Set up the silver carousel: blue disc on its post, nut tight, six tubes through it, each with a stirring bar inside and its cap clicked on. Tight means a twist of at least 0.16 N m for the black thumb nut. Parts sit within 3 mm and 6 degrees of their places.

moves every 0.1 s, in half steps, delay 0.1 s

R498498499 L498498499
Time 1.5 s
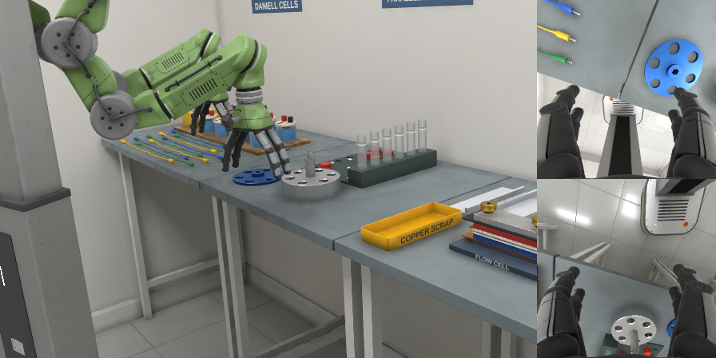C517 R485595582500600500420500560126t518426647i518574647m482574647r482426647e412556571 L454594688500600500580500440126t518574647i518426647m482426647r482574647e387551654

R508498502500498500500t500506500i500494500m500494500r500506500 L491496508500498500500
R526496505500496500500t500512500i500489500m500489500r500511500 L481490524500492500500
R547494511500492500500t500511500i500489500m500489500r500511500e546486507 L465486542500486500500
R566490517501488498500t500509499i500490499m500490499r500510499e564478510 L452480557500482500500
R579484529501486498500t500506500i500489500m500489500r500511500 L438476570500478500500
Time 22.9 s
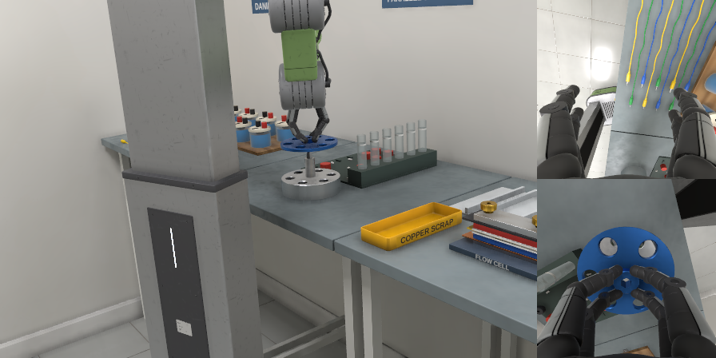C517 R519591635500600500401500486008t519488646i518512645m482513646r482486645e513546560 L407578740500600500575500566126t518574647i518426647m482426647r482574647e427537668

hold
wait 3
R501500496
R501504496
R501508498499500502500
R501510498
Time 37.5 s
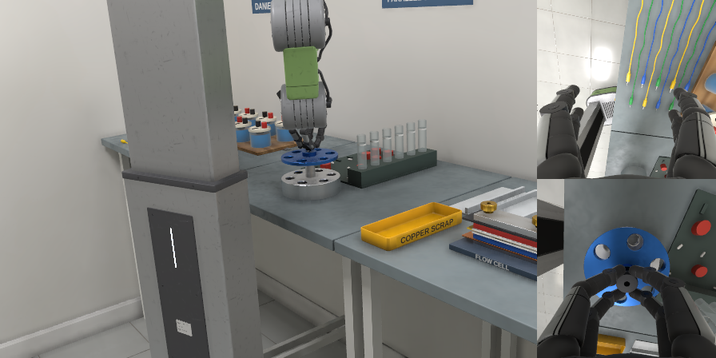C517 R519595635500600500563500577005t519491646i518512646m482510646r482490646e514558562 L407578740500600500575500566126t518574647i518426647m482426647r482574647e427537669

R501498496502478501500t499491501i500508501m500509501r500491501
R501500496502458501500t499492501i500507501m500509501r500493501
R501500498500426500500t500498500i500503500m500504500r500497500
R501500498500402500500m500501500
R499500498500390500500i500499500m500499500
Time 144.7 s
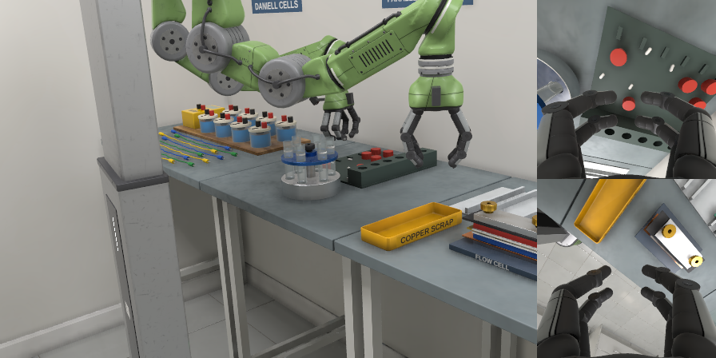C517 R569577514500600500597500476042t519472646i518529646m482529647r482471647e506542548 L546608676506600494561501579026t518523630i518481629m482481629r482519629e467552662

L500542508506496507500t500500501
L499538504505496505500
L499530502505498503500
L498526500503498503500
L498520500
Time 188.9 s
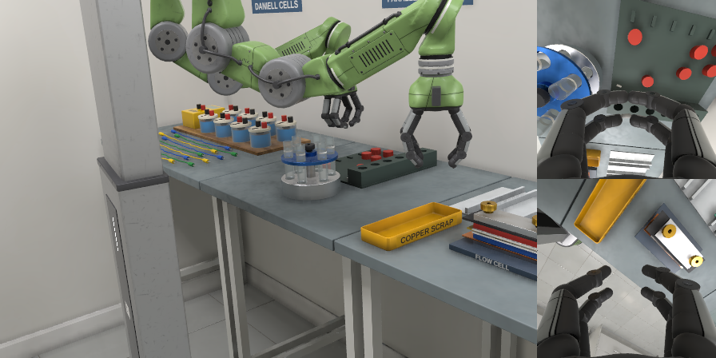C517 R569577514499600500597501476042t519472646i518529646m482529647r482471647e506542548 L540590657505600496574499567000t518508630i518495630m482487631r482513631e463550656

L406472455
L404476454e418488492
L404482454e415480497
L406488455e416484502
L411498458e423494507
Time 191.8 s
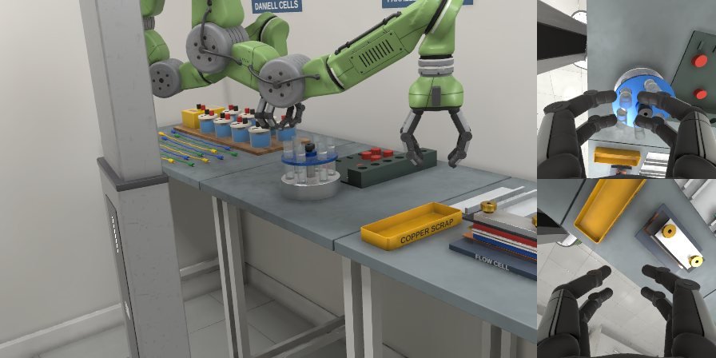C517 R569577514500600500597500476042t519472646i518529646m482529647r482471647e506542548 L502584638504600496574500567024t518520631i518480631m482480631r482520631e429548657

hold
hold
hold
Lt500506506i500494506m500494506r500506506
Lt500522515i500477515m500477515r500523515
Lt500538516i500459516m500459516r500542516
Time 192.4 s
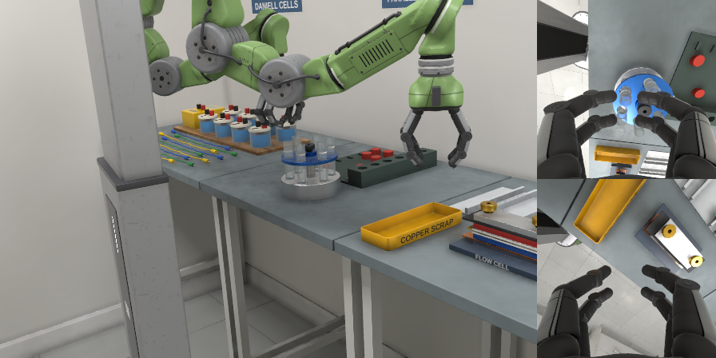C517 R569577514500600500597500476042t519472646i518529646m482529647r482471647e506542548 L502584638504600496574500567032t518524635i518476635m482476635r482524635e429548657

Lt500543508i500455508m500455508r500545508
Li500469500r500531500
Lt500515498r500514498
Lm500495499
hold
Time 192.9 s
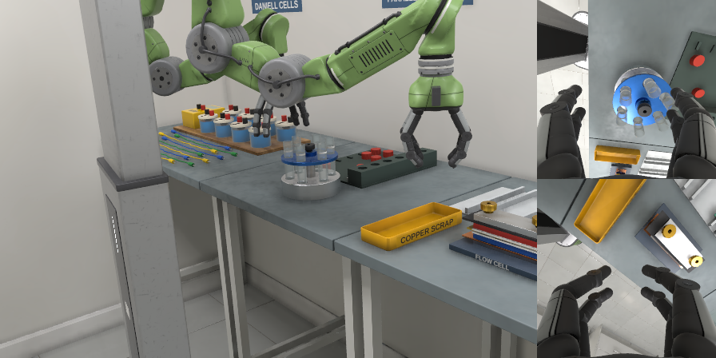C517 R569577514500600500597500476042t519472646i518529646m482529647r482471647e506542548 L502584638504600496574500567126t518572647i518427647m482427647r482573646e429548657

Lt500501500
Lt500497500i500502500m500502500r500498500
L505494505498500499500t500490500i500507500m500508500r500492500
L515486511497500497500t500488500i500512500m500512500r500488500
L531484517497500497500t500490500i500511500m500511500r500488500
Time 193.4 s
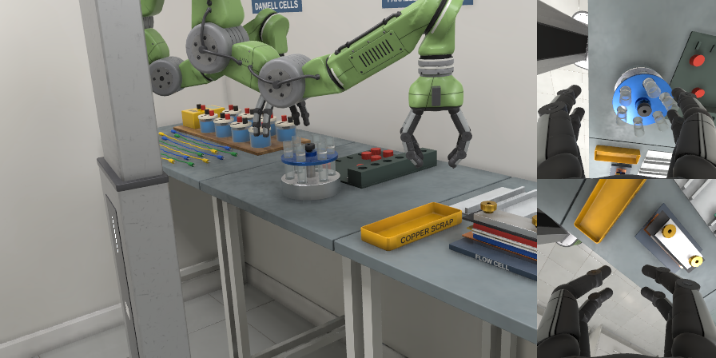C517 R569577514500600500597500476042t519472646i518529646m482529647r482471647e506542548 L503583638505600495574500567118t518567647i518432647m482432647r482568647e430547656

L545488524497502497500t500493500i500511500m500511500r500488500e533488492
L564490532495502495500t500495500i500511500m500511500r500488500e548488492
L575494537495500495500t500495500i500511500m500511500r500488500
L587500542494500493500t500495500i500511500m500511500r500488500
L594508545t500493500i500511500m500511500r500488500
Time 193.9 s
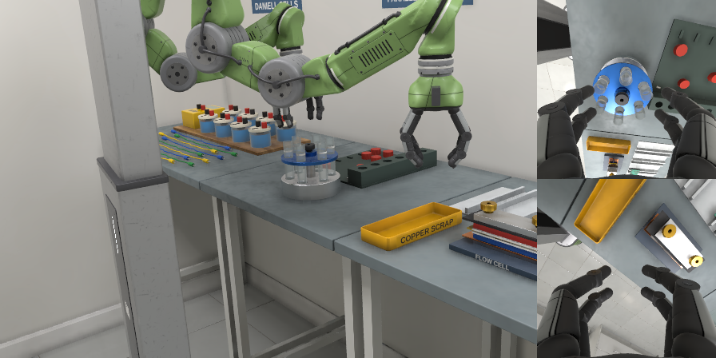C517 R569577514500600500597500476042t519472646i518529646m482529647r482471647e506542548 L517580644507599491575501566091t518556647i518448647m482448647r482550647e440545655

L596516548497502495500t500492500i500512500m500511500r500488500
L594524547496502493500t500491500i500511500m500511500r500495500
L590534546494500493500t500491500i500505500m500505500r500495500
L585544543494500493500t500491500i500504500m500505500
L578558538496500493500t500491500r500497500
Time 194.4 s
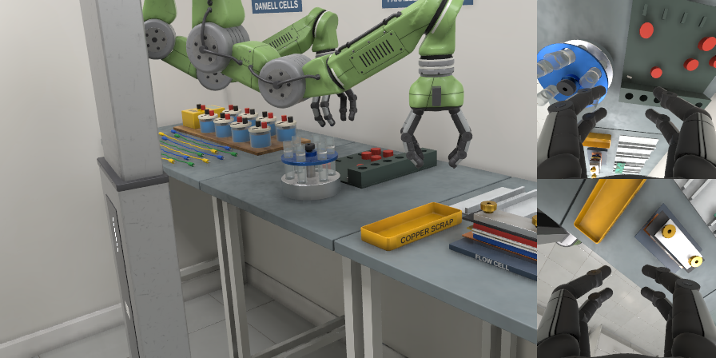C517 R569577514500600500597500476042t519472646i518529646m482529647r482471647e506542548 L545587657511598486576501565062t518542647i518464647m482463647r482536647e466547658

L568572533496500493500t500496499i500510498m500510498r500491498
L549576525496500493500t500499500i500501500m500501500r500499500
L533576518496500493500t500498500
L517570510496500493500
L505558505
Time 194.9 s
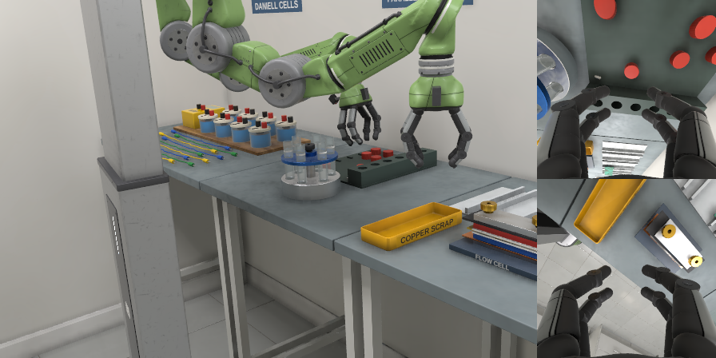C517 R569577514500600500597500476042t519472646i518529646m482529647r482471647e506542548 L560606664514597481576501565052t518535647i518467647m482467647r482533647e474550662

L499544502499500494500
L498530500499500496500
L498516500
hold
hold
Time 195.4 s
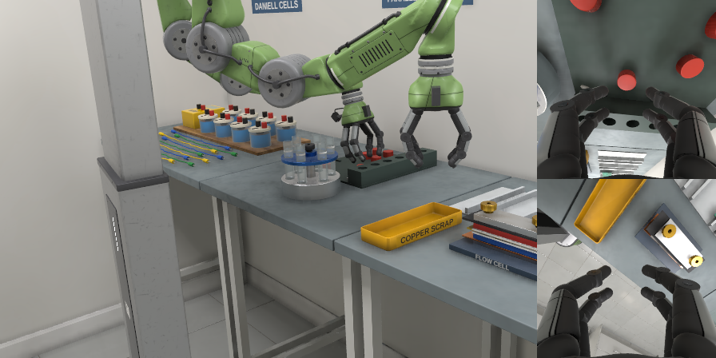C517 R569577514500600500597500476042t519472646i518529646m482529647r482471647e506542548 L560615664517597480576500565052t518534647i518466647m482466647r482534647e474552662

hold
hold
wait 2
L496514501t500494500i500506500m500506500r500494500
L498528500t500489500i500512500m500512500r500489500
L498532500t500488500i500512500m500513500r500488500
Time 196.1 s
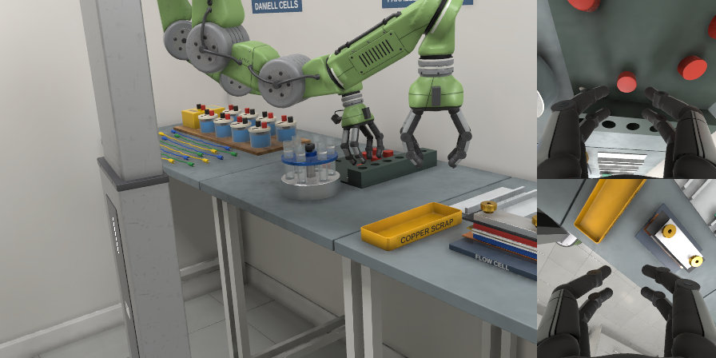C517 R569577514500600500597500476042t519472646i518529646m482529647r482471647e506542548 L560618664517597480576500565041t518528647i518471647m482471647r482529647e474553662

L498524500t500495500i500505500m500505500r500495500
L496516501t500494499i500508498m500508498r500492498
Lt500489497i500516495m500515495r500485495
Lt500484494i500523491m500523491r500477491
L498500500500498500500t500484494i500522491
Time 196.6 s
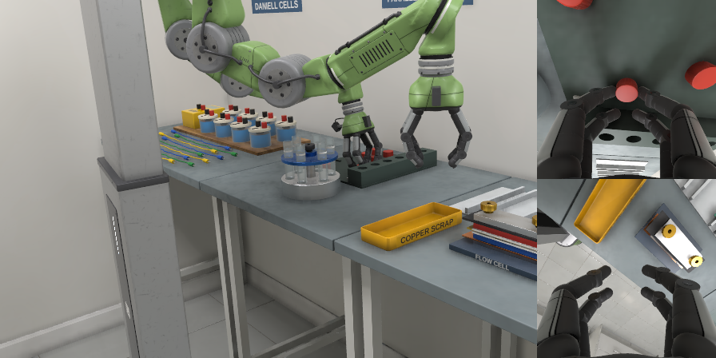C517 R569577514500600500597500476042t519472646i518529646m482529647r482471647e506542548 L560621664517597480576500565025t518521646i518480646m482491642r482509642e474553662

L498500500500496500500t500482493i500524490m500511495r500489495
L498498500500496500500i500524491m500508497r500492497
hold
L499496502500498500500
L499484502
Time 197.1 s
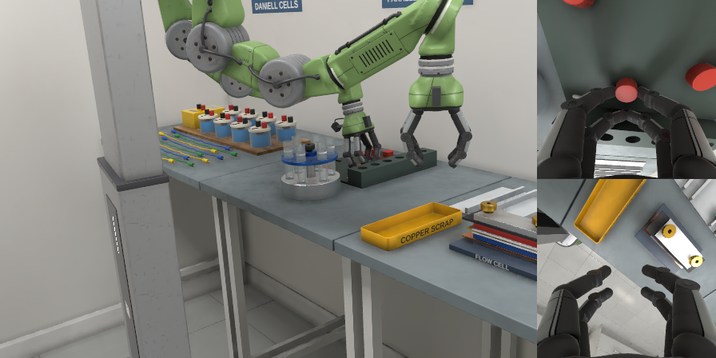C517 R569577514500600500597500476042t519472646i518529646m482529647r482471647e506542548 L560621664517597481575500567024t518520646i518479646m482494642r482506641e474553662

L498470499500498500500t500485494i500523491m500506497r500494497
L494454493505498505500t500486495i500521492m500505498r500495498
L487442483510500508500
L480430470511500512500i500520493m500504498r500496499
L472422455512500514500t500487495
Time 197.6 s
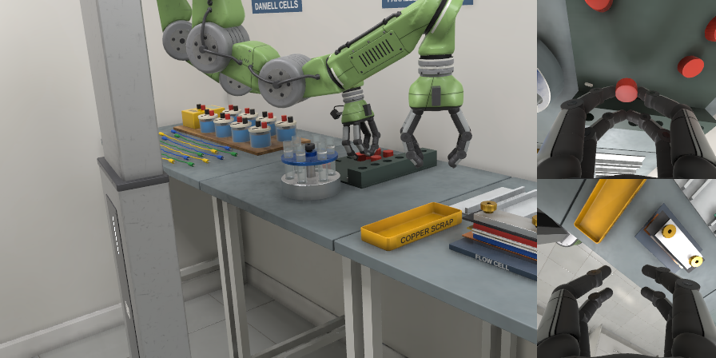C517 R569577514500600500597500476042t519472646i518529646m482529647r482471647e506542548 L558609661513598487574500567025t518520646i518479646m482494642r482507642e473551659

L463418441514500513500m500503499r500496499
L454420433514500513500t500487496i500519494r500497499
L451428426514500513500
L450434424512500514500t500488496i500518494m500503499r500498499
L451446426512500514500t500489496i500516494m500501499r500499499
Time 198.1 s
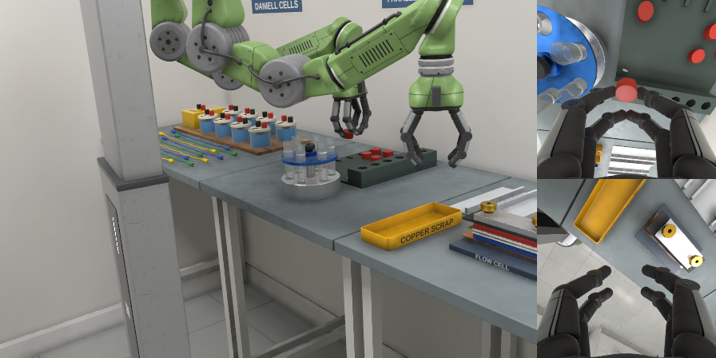C517 R569577514500600500597500476042t519472646i518529646m482529647r482471647e506542548 L547589644502600499574499568025t518520647i518479647m482494642r482507642e471545652

L454458431512500514500t500491497i500514495m500499500r500502500
L459478442512500514500t500492497i500512496m500497501r500503501
L466496453511500512500e501468477
L479512472506500509500t500490497i500514495m500501500r500499500
L489516488t500488496i500517494m500504498r500496498
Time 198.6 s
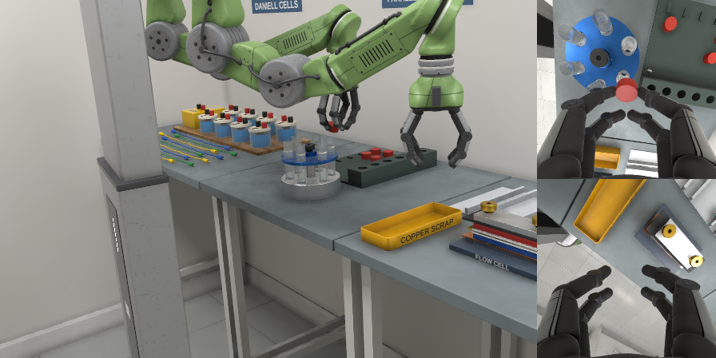C517 R569577514500600500597500476042t519472646i518529646m482529647r482471647e506542548 L538585630493599509574499568025t518521647i518479647m482491643r482509643e470538646

L496512499t500487496i500518494m500505498r500495498
Lt500488496i500517494m500503499r500497499
L499500502500500500500m500501500r500499500
L498498500t500490496i500515495m500499500r500500501
Lt500490497i500514496r500501501
